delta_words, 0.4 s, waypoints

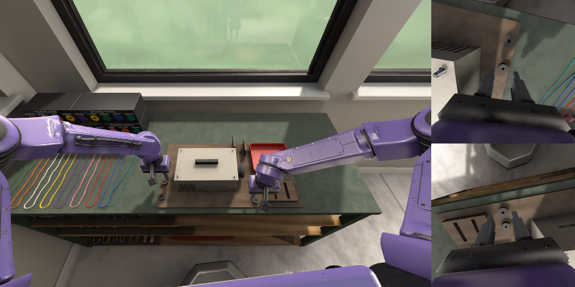R 160 662 273, 0 100 0, -100 0 0, 38. L -217 661 353, 0 100 0, -100 0 -1, 36. Base. Head -6 52. Camera 727, 0 78 62, 100 0 0

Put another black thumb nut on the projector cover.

R right 1 down 41 close 2 L right 1 down 41 tipaway 0
